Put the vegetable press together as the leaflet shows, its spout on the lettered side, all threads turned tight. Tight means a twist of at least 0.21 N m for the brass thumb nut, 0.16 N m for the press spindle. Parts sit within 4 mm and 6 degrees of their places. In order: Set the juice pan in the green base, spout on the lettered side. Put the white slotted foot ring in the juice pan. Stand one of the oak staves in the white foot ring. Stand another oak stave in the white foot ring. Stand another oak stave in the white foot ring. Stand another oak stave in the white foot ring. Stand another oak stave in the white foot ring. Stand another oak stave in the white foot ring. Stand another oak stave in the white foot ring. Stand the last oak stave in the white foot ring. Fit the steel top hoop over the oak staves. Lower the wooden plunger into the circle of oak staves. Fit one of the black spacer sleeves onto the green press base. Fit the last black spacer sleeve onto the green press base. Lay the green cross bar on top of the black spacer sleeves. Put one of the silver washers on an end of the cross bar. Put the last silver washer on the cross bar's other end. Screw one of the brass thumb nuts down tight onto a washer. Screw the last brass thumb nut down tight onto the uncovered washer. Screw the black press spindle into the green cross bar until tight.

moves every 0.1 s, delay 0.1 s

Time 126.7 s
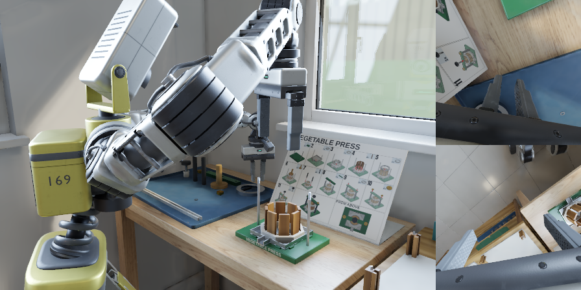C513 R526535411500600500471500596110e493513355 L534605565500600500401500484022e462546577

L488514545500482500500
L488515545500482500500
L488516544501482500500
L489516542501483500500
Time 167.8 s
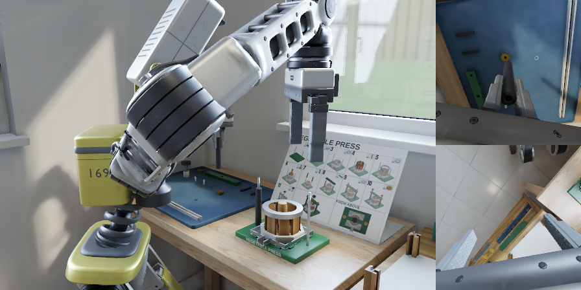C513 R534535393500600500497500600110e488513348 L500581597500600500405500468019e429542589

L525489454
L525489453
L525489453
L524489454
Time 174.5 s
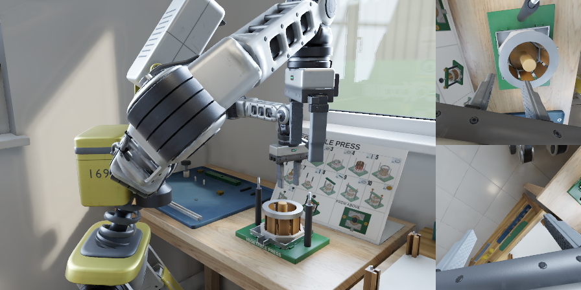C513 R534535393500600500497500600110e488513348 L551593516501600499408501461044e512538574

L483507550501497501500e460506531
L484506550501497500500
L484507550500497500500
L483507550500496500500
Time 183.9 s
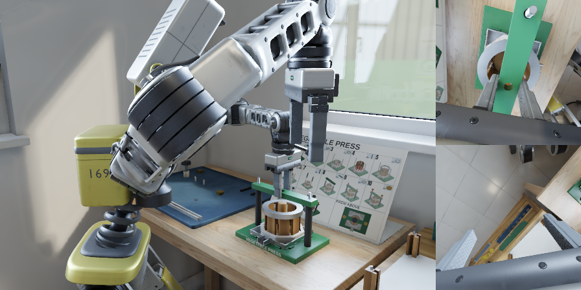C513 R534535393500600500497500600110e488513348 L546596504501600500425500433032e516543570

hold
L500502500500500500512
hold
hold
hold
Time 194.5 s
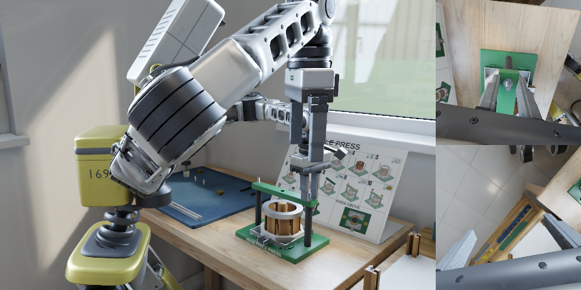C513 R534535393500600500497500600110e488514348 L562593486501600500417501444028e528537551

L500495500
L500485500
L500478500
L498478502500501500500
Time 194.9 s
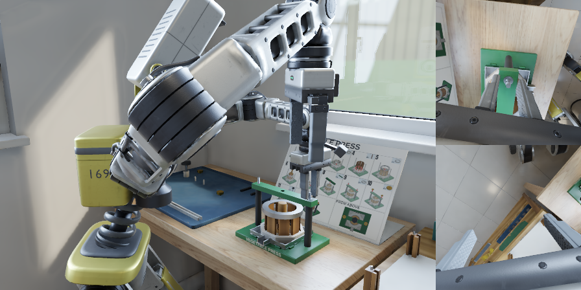C513 R534535393500600500497500600110e488514348 L562590486501600500417501444028e528535551

L493482506500503501500
L485486512500506501500
L478491519500509500500
L471495524500511500500
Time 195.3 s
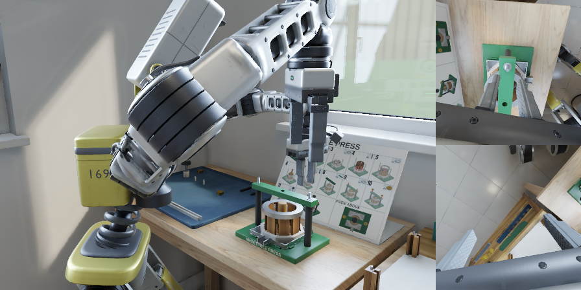C513 R534535393500600500497500600110e488514348 L558582489500600500414500448028e526532554

L469501525500511500500
L472506524500511500500
L477510519500509501500
L484514513500506501500
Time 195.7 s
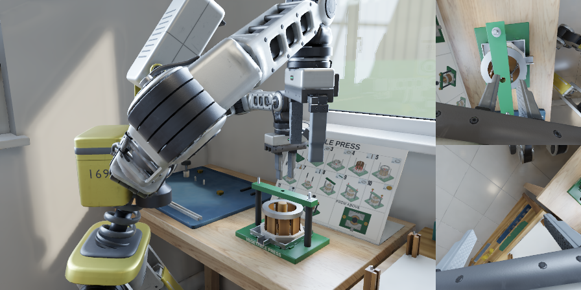C513 R534535393500600500497500600110e488514348 L545582500501600499407501463028e518533567

L491513507500504501500
hold
L500501500
L500500500
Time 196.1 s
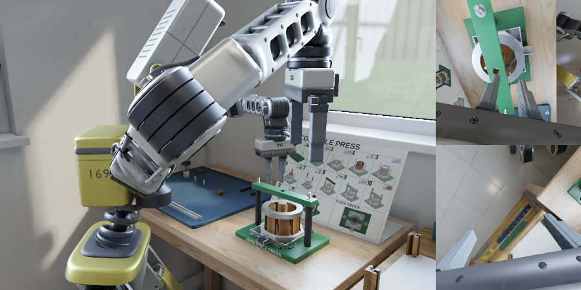C513 R534535393500600500497500600110e488514348 L540586503500600499405500470028e515536571

hold
B500500497
B500500489
B500500477
B500500465
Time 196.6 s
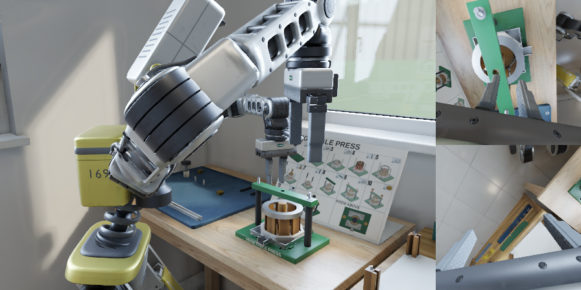C513 R533535392500600500498500600110e487514347 L541586502500600499404500471028e516536570

R499500499 L501500499 B500500454
B500500444
L500500499 B500500436
B500500431
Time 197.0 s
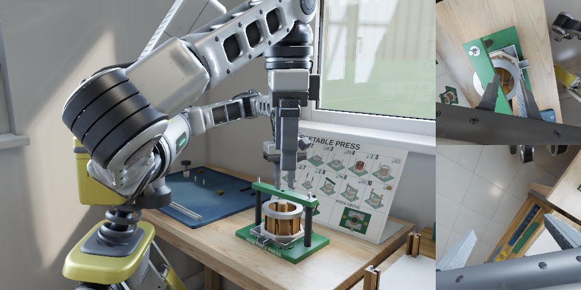C513 R522535381500600500512500599110e470514343 L545586489500600499401500484028e530536560

B500500427
B500500425
B500500426
L500500500500500499500 B500500428
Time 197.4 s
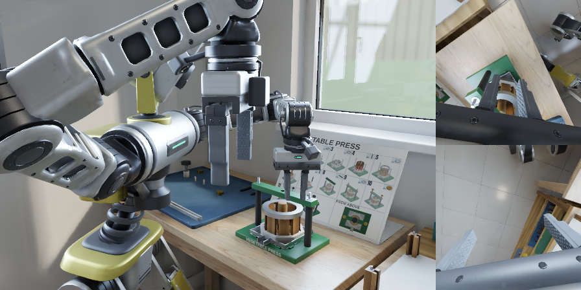C513 R501535367500600500534500594110e442514342 L548586467499600499400499507028e549536539

R500500500 B500500432
B500500438
B500500446
B500500455
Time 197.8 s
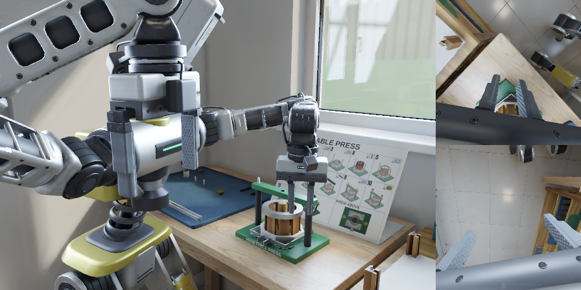C513 R479535358500600500553500585110e416514346 L546586446500600499404500528028e562536516

B500500466
L500500501 B500500478
R501500500 B500500491
B496500501
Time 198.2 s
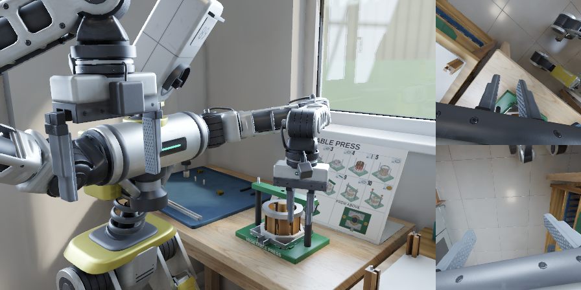C513 R467535355500600500562500579110e403514350 L543586435500600499407500538028e567536504

B487500509
B475500515
R499499502 B464499521
L500499502 B455499527
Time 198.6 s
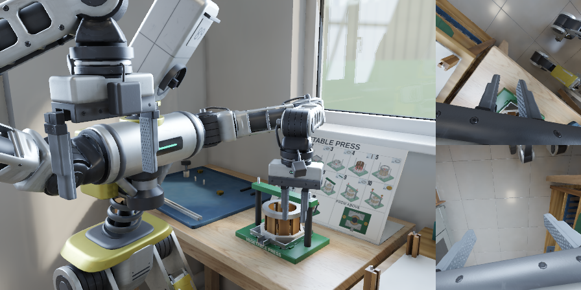C513 R466536359500600500560500580110e402514353 L540586441500600500407500536028e562536510

B448499532
B442498536
B438498538
R500500500 L499500500 B436498539
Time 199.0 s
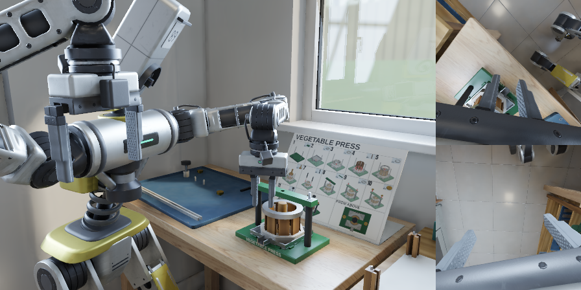C513 R458535375500600500552500585110e395514362 L523586463500600499404500527028e539536534

B436497539
B437497538
B441498536
B447499533
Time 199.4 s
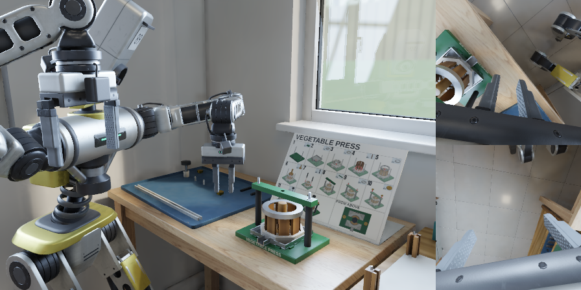C513 R445535393500600500541500591110e384513372 L499586489500600499401500515028e506536561

B455499529
B463499523
B473499516
R500500499 L501500499 B484500510
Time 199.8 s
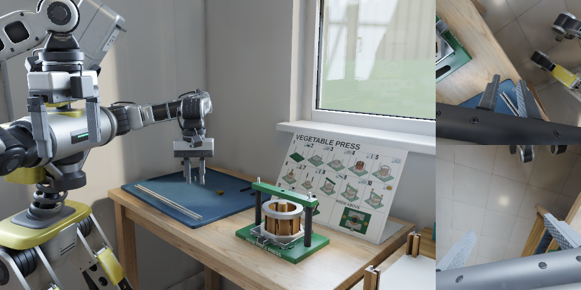C513 R435535405500600500533500594110e376513379 L480586506500600499400501506028e481536578

hold
L501501499
hold
hold
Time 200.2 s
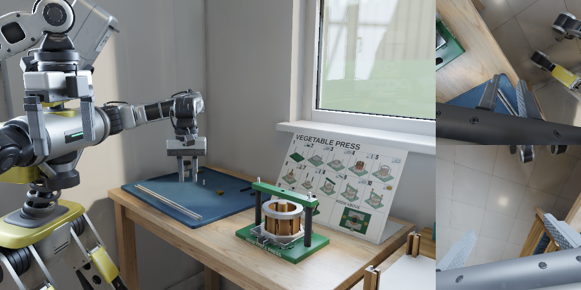C513 R433535407500600500531500595110e374514380 L476586508500600499400500504028e475536581

R499500500
hold
hold
L500500501500501500495
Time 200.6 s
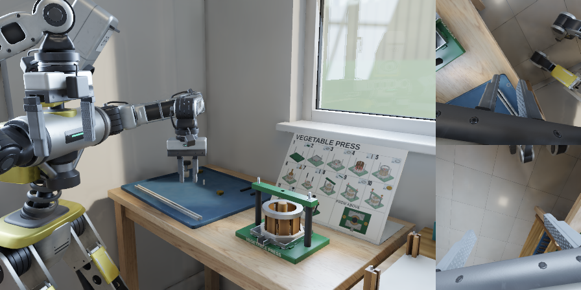C513 R432535407500600500531500595110e374514380 L476586508500600499400500504028e476536581

L499503508500507500500
L497506516500513500500
L496514520500517500500
L496521521500519500500
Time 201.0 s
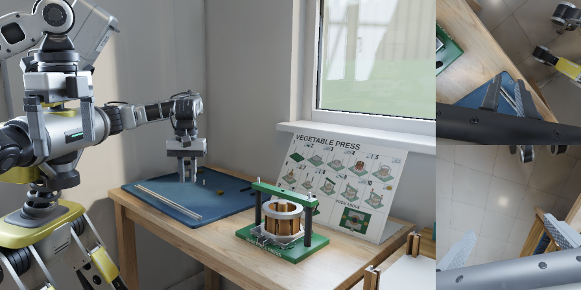C513 R432535407500600500531500595110e374514380 L475588513500600499402501518023e474537584

L497525522500519500500
L497527523500519500500
L496529522500519500500
L496531522500518500500
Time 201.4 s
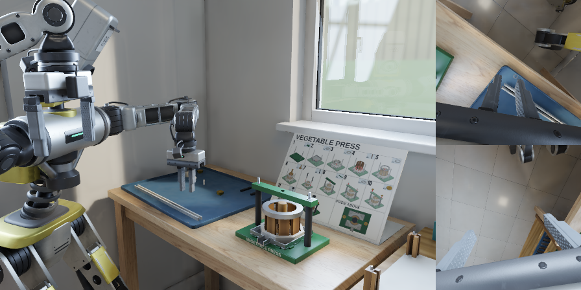C513 R432535407500600500531500595110e374514380 L474600523500600499411501546023e469543594

L496532522500518500500
L496533522500519500500
L497534520500517500500
L498533516500514500500
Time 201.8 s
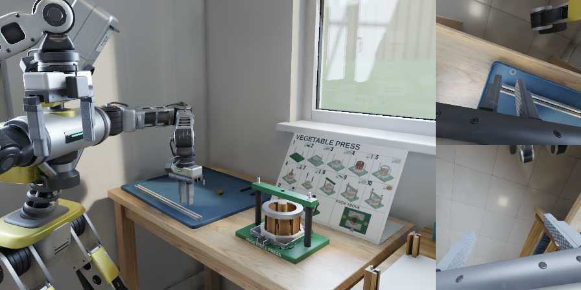C513 R432535407500600500531500595110e374514380 L472615532500600499428501569023e463549603

L498528510501509500500e496505505
L499522504
L500512500
L500504500
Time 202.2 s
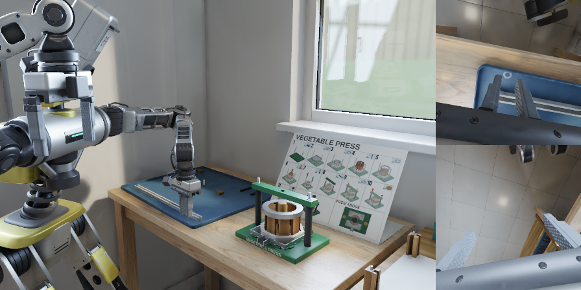C513 R432535407500600500531500595110e374514380 L471626536499600500436500577023e460552605

hold
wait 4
L500499499
hold
hold
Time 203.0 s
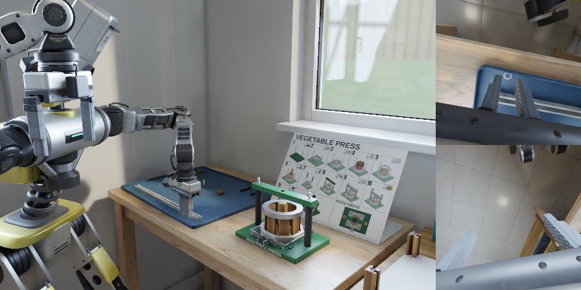C513 R432535407500600500531500595110e374514380 L471626536500600500435500576023e460552605

hold
L502508502
L504516503500501500500
L503516502
L501512500
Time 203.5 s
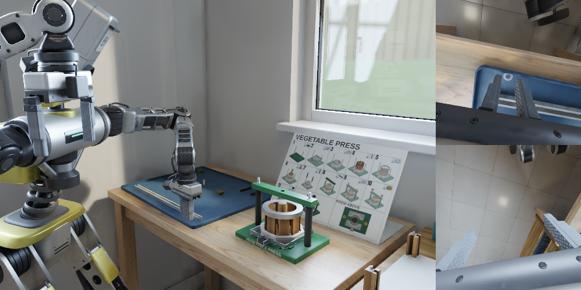C513 R432535407500600500531500595110e374514380 L472630536500600500436500577023e460554605

hold
hold
L500501500499500500477
hold
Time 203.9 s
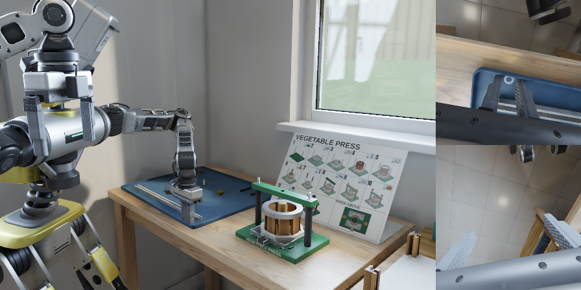C513 R432535407500600500531500595110e374514380 L472632536500600500436500577023e461555604

hold
hold
L500499500
L500489500
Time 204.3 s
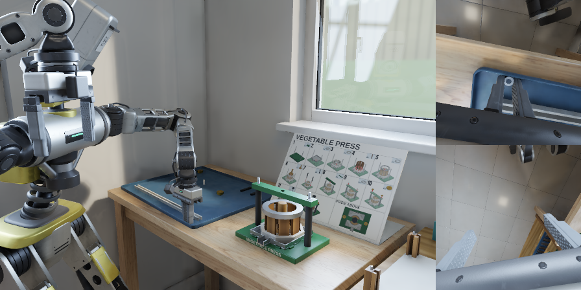C513 R432535407500600500531500595110e374514380 L472632536500600499436501577014e460555604

L501476499
L505466494
L509461488
L514459484501501500500
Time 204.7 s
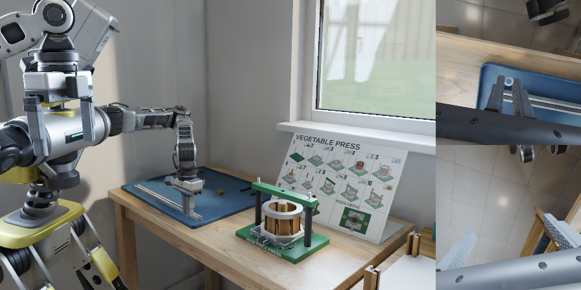C513 R432535407500600500531500595110e374514380 L473623535500600499436501577014e460552605

L517458481e516483483
L518458478500501500500e516482479
L520458477500502500500e515483479
L521460476e515482476
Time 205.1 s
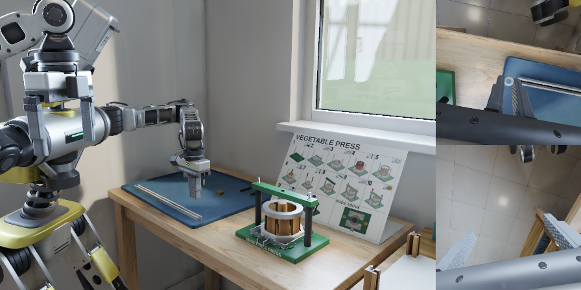C513 R432535407500600500531500595110e374514380 L480604527500600499437500578014e466545598

L521462475500501500500e514484475
L520466476500501500500
L518472478500502500500
L516481481
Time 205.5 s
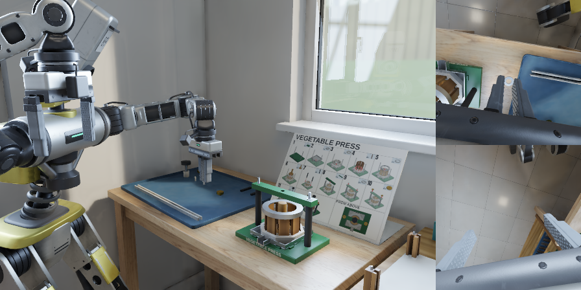C513 R432535407500600500531500595110e374514380 L490587517499600500439500579014e473538587

L513491485
L507497492
hold
hold
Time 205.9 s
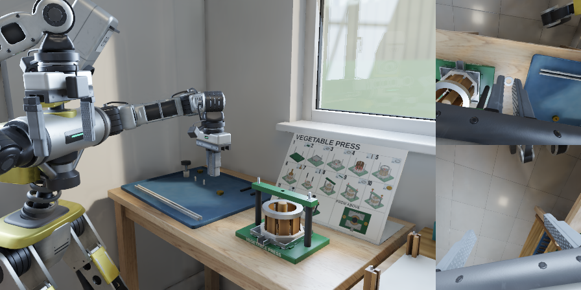C513 R432535407500600500531500595110e374514380 L495582510499600500440500580014e476535580

hold
hold
B504500502
B515500510
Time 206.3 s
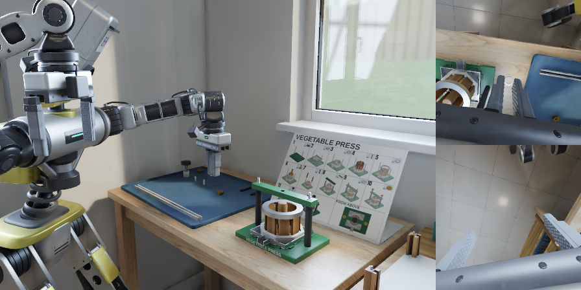C513 R432535407500600500531500595110e374514380 L495582510500600499440500580014e476535580

B529500520
B542501528
L502501500 B551502534
B556502538
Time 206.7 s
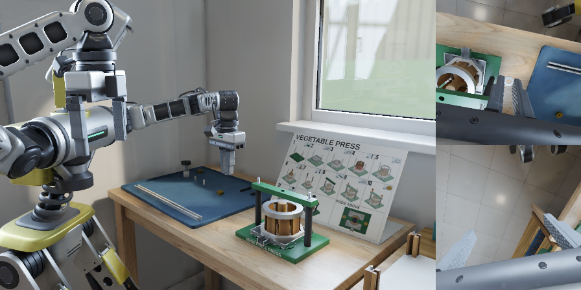C513 R452535407500600500525500597110e392514377 L508582514500600499434500576014e483535582

R501500501 B556502538
B551502534
B542501528
B530501521
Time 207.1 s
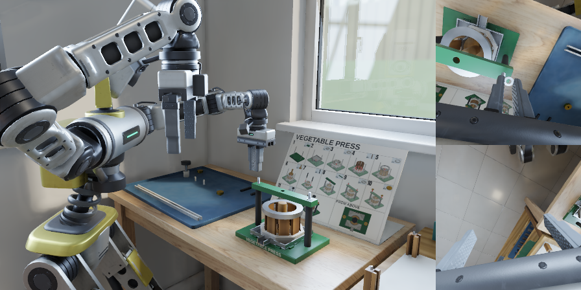C513 R487536410500600500514500599110e430514373 L530582523499600499426500568014e497535587

B515500511
hold
R497499499 L498499499
hold
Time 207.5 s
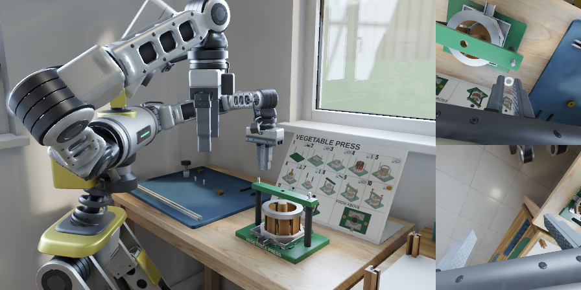C513 R494535411500600500511500599110e443514373 L535582525500600499425500566014e501535589

hold
hold
hold
L498493500
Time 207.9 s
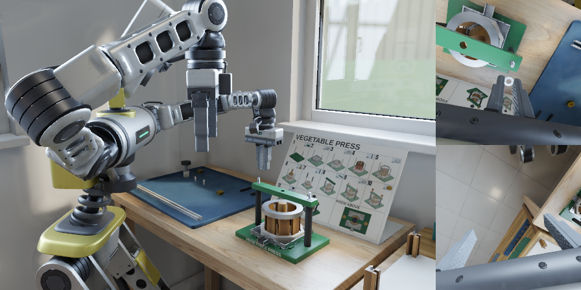C513 R494535411500600500511500599110e443514373 L534582525500600499425500566014e501535589

L496488501500501500500
L497496501
L499508500
L500509500
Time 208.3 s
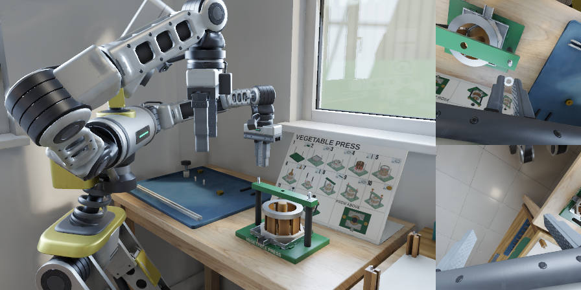C513 R494535411500600500511500599110e443514373 L533580525500600499425500566014e501534589

L500504500
hold
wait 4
L499500500
hold
